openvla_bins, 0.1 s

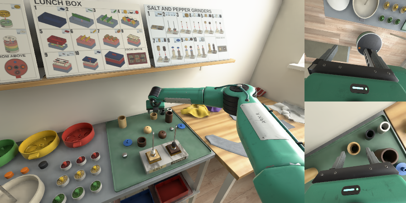R 17 70 865, -2 51 86, 100 -3 4, 66. L -460 186 140, 0 87 50, 93 -19 32, 110. Base. Head -22 30. Camera 567, 0 -86 -50

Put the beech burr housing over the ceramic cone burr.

126 128 132 128 128 128 153 128 128 128 128 128 128 255 128 128 128 128 128
